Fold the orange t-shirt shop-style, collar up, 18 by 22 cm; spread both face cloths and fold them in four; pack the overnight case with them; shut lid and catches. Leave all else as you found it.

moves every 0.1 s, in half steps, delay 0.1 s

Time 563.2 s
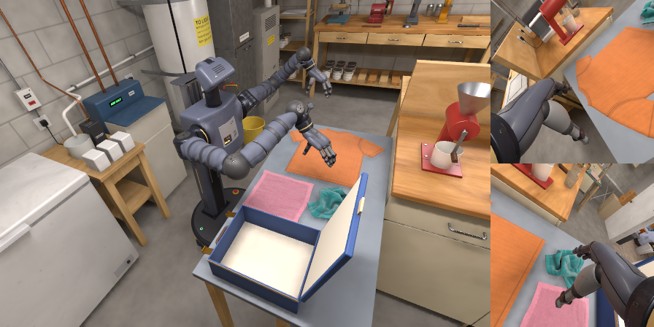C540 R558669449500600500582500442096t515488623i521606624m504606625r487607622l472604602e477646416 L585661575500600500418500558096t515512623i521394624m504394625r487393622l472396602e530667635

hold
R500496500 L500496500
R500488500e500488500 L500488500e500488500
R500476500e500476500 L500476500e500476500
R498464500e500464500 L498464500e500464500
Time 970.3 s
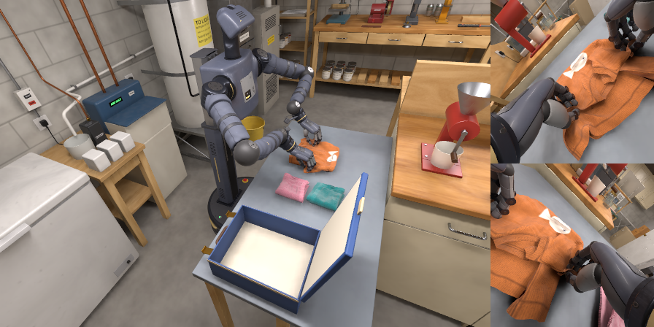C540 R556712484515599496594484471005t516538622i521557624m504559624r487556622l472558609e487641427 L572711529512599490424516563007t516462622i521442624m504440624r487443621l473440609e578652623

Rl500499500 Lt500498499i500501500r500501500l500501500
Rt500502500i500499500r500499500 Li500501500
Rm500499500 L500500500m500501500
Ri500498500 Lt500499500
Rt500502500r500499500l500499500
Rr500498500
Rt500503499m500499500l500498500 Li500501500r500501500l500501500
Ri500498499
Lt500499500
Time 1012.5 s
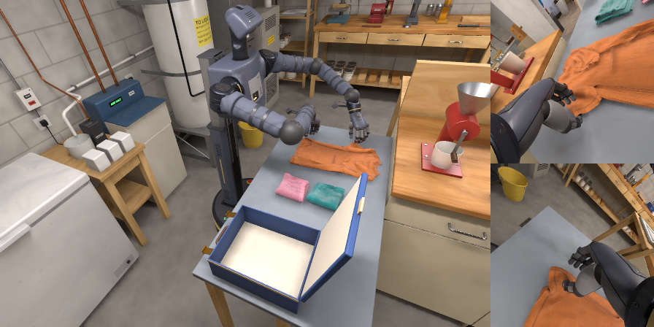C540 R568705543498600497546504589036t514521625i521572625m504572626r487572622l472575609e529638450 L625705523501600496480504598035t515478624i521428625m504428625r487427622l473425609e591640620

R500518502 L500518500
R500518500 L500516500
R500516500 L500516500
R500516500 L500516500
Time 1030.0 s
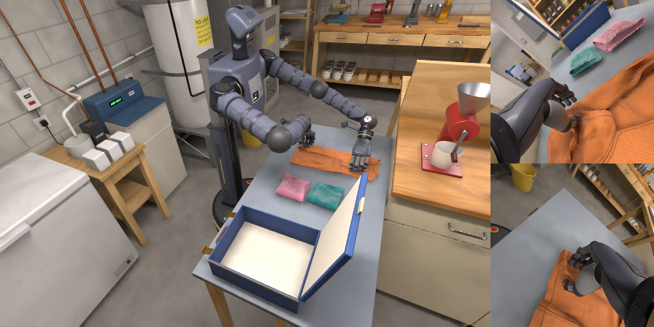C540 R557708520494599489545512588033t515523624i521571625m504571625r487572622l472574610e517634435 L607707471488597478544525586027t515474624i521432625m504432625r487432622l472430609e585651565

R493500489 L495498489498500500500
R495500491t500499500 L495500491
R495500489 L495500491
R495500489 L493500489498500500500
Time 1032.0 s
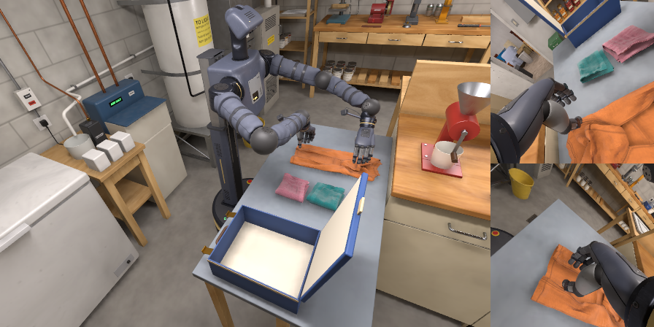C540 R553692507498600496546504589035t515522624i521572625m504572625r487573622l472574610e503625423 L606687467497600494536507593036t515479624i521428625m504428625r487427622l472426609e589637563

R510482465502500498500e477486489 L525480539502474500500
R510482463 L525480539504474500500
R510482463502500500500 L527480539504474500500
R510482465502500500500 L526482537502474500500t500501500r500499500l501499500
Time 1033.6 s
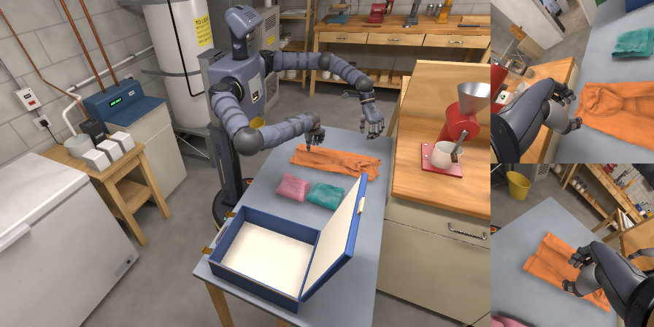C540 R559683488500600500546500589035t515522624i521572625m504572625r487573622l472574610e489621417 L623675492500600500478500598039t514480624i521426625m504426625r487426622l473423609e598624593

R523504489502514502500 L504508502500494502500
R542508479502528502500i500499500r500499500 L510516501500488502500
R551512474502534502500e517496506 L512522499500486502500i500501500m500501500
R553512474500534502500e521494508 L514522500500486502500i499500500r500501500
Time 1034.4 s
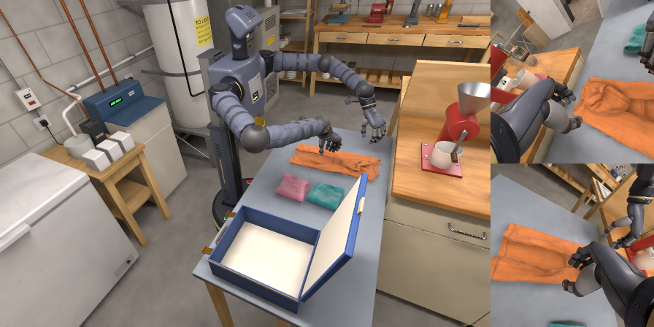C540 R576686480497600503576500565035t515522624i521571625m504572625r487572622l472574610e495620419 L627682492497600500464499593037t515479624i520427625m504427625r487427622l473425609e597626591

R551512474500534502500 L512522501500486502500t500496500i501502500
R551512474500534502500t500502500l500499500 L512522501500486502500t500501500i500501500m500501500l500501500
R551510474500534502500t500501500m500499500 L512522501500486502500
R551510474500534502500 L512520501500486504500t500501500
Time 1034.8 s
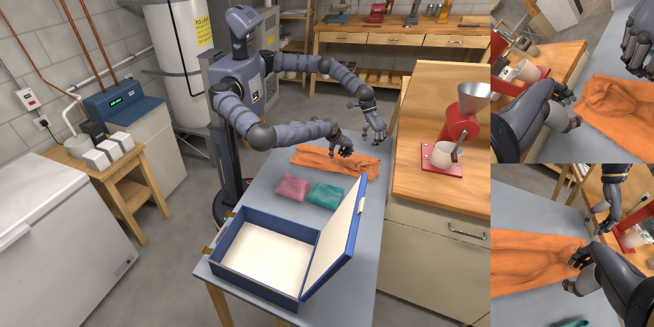C540 R588689474496600504590502544034t515523624i521571625m504572625r487572622l472574610e500621422 L630687492495600500454498589034t515477624i521429625m504428625r487428622l473425609e597628590

R551510474502534502500e530498517 L512520501500488502500
R551512474502534502500i500499500r500499500 L512522501500488502500r500501500l500501500
R553510474500534500500 L512522501498486502500t500496500i500502500m500501500
R551512474500534502500 L512520501498486502500t500499500i500501500l500501500e499500494
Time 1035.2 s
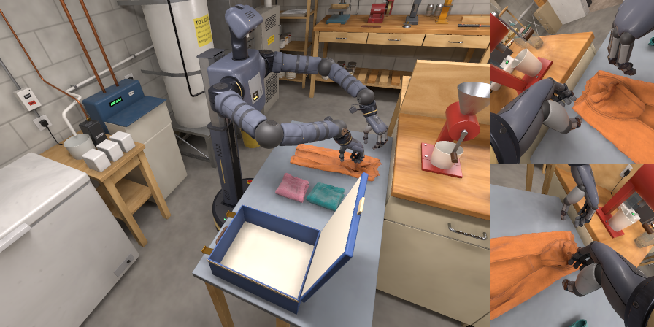C540 R600691468496600507599503516033t515523624i521571625m504571625r487571622l472574610e509622427 L633692493493600499444497583033t515477624i521429625m504429625r487428622l472426609e596630588

R550512476500534502500 L514520498500486502500t500497500i500502500m500501500e499502488
R548514478500532502500 L514520496500488502500t500501500i500499500e498506484
R544520483500520500500 L509526495500492502500e496514484
R541526485 L511526493i500499500
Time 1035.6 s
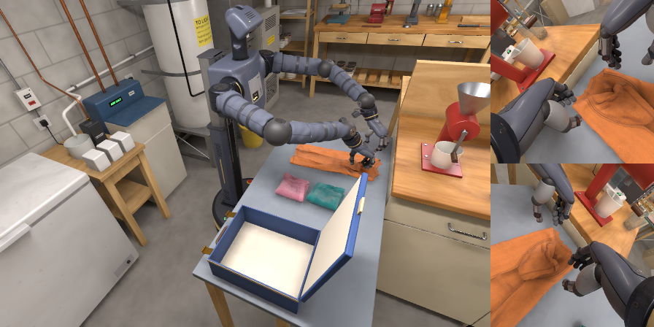C540 R610694464495600508600505496033t515523624i521570625m504571625r487571622l472574610e515623431 L635696492492600498438496578031t515476624i521430625m504430625r487429622l472427609e596631586

R535532488 L509528489
R535532488 L509528487
R533534490 L509528487
R533534490 L511528487
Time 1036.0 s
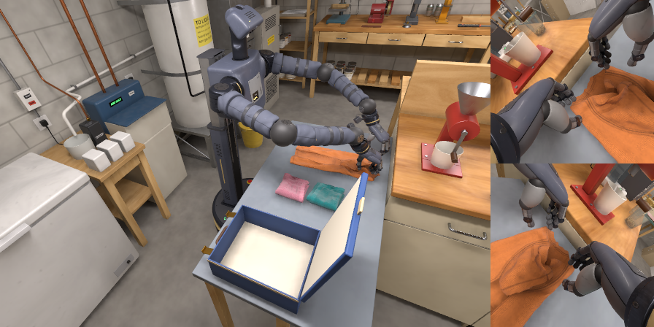C540 R618701461496600508600505495033t515523624i521570625m504571625r487571622l472574610e520628436 L637702490491600498438496578032t515477624i521429625m504430625r487429622l472427609e595635582

R533536490 L509530487
R533534492 L509528489
R520524496 L505522493
R506516497 L504514498
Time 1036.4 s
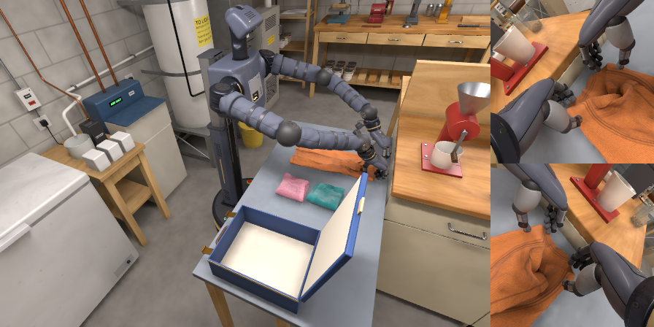C540 R624708460495600508600505495033t515523624i521570625m504571625r487571622l472574610e526635444 L639708487491600498438496578032t515477624i521429625m504430625r487429622l472427609e593639577

R500510500 L500510500
R500512500 L498510500
R500512500 L500512500
R500512500 L500512500
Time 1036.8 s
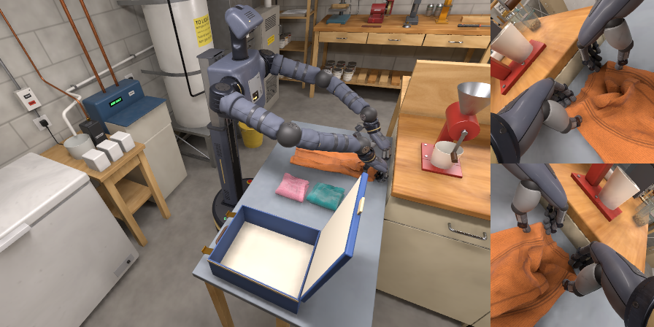C540 R625711459496600508600505495033t515523624i521570625m504571625r487571622l472574610e527637446 L639711487492600498438496578032t515476624i521429625m504430625r487429622l472427609e592640575

L500508500
hold
hold
Lt500501501
Rt500501500r500497500l500497500 Lr500503500l500502500
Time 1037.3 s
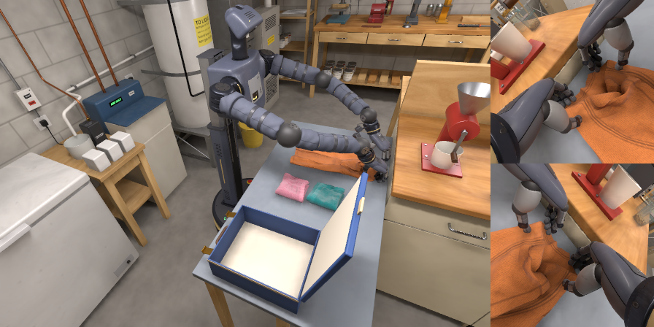C540 R625712459496600508600504495032t515523624i521570625m504571625r487571622l472574610e527638447 L639711487492600498437497578032t515477624i521429625m504430625r487429622l472427609e592641575

R498504500t500505499i500498500m500499500r500494500l500494500 L498504502t500496499i500502499m500501500r500506500l500506500
Rt501509498i500496499m500498499 Lt501491498i500505499m500502500r500506500l500506500
R498504498l500496500 L498504504
R496504498i500497500m500498500 L498504504
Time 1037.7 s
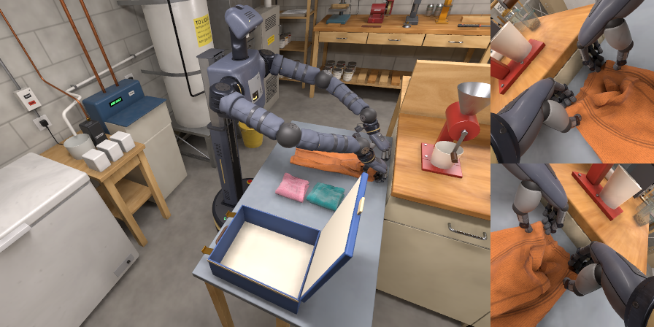C540 R624712459496600508600504495026t515528623i521568625m504569625r487566622l472568610e527638446 L639711487492600498437497578025t515472623i521432624m504431625r487434622l472432609e592641575

Ri500498500 Li500502500m500502500r500502500l500502500
R498502500t500503500m500498500r500499500l500499500e500492498 L498504502t500497500
R498504500i500498500m500498500r500498500l500498500 L498504502
R496504500t500503500i500498500 L498504504i500502500m500502500r500502500l500501500
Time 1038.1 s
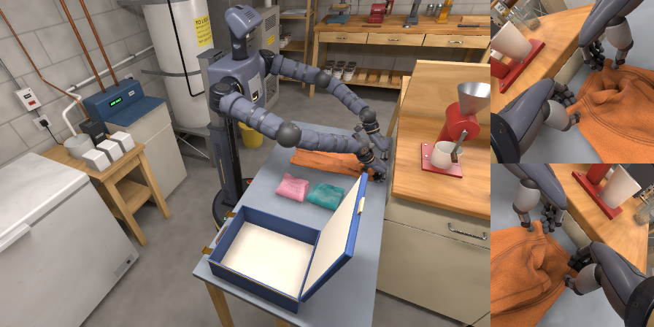C540 R624712459496600508600504495020t516532623i521566625m504568625r487565622l472567610e527637446 L639712488492600498437497578019t516468623i521435624m504433624r487436622l472434609e592641576

Ri500497500m500498500r500498500l500498500 Lt500497499m500502500l500502500
R498504500t500503500m500498500r500498500l500498500 L498504502i500502500m500502500r500502500
R498504500i500497500m500498500 L498504502i500502500m500502500l500502500
R496504500t500503500m500498500r500498500l501498500 L496504502r500501500
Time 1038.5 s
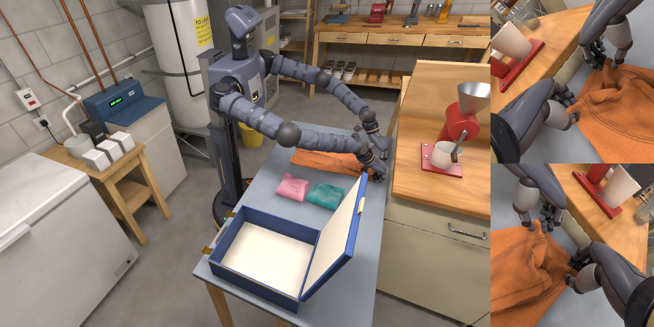C540 R623712459496600508600504495016t516534623i521564625m504566625r487562622l472564610e526637445 L638712488492600498437497578015t516466622i521437624m504435624r487438622l472436609e592641577

R496504500t500503499i500497499m500497499r500498500l501498500 Lt499498500r500501500
Rt500503499i500497499r500498500l500498500 L498504502m500501500
R498504500m500497500r500498500 L498504504i500501500r500501500l500501500
R496504500 Lt500498500m500502500r500501500
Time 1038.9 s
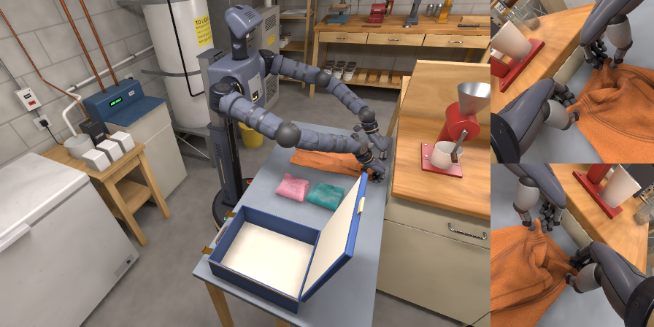C540 R623712460496600508600504495011t516537622i521561624m504563624r487560622l472562610e526637444 L638712488492600498437497578012t516464622i521438624m504436624r487439622l472437609e592641578

Rm500499500 L498504504
R496504498l500499500 L498504504502500502500i500502500r500501500l500501500
Rm500499500 L498504504r500502500
R496504500 L498504504t499499500m500502501l500501500
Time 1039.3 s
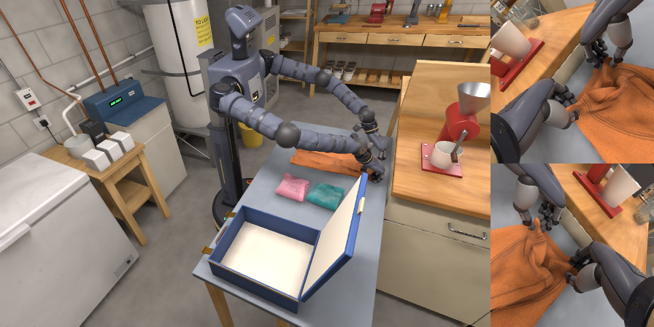C540 R622712459496600508600504495009t516538622i521561624m504563625r487559622l472561610e525636444 L638712489491600498438496578010t516463622i521439625m504437624r487440622l472438609e592641578

Ll500501500
Ri500498500 Lt499498500i500502500r500501500l500502500
Rt499501500 Lm500502500r500502500
Rr500499500 Lt500498500
Rm500499500l500499500 Lt500497499i500502499m500503499r500502500l501502500
Rt500501500 Li500502499
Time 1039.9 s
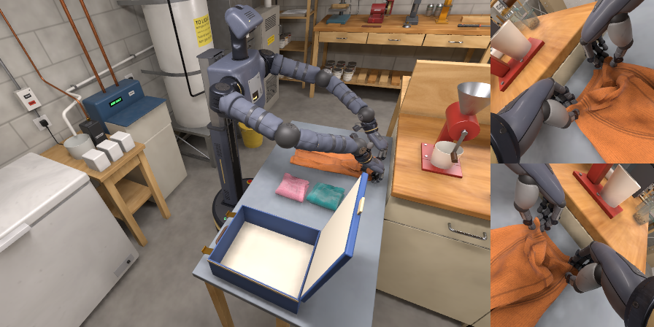C540 R622712460496600508600504495008t516538622i521560625m504562625r487559622l472561610e525636443 L637712489491600498438496578007t516462623i521441625m504439625r487443622l472441609e593641578

Rr500499500 Lm500502500
Rt500502500i500498500m500498500
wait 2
Ri500497499m500498499r500498499l501499500
Rt499503499l501498500
hold
Rm500498500
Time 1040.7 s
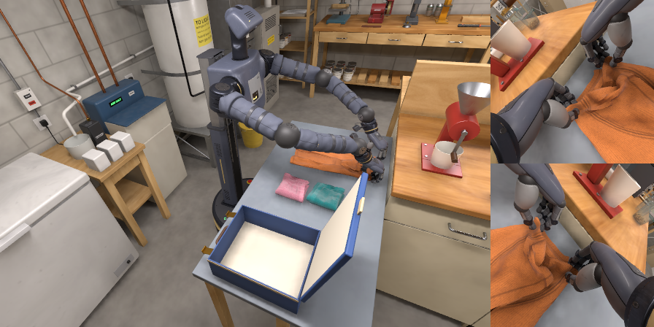C540 R622712460496600508600504495006t516539622i521558624m504561625r487557621l473559610e525636443 L637712489491600498438496578005t516461622i521442624m504440625r487444622l473442609e593641578

Rt500502500
hold
hold
R500504498t500503499r500499500
Rm500498499
hold
Ri499498500
hold
hold
Rl500499500
Ri500498499r500499500
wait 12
R500502500 L500502502500500500500
R496494500500502496500 L496494504496500498500
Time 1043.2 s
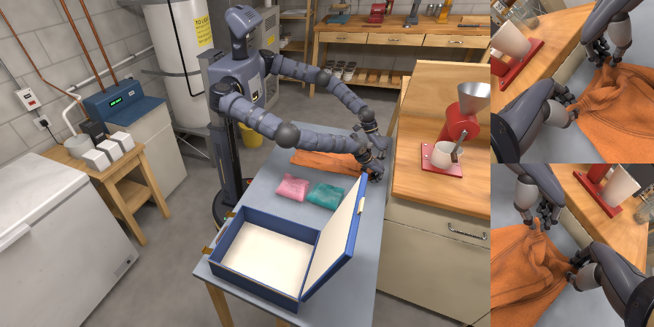C540 R622712460496600508600504495004t517540622i521557624m504560625r487555621l473557610e525636443 L637712489491600498438496578005t516461622i521442624m504440625r487444622l473442609e593641578

R492484501501502490500 L493486505493500495500e509486527
R490478503501500492500 L491478505493500495500
R491474505500500496500 L489476505r500501500
R491476505498500498500 L489478505i500501500m500501500
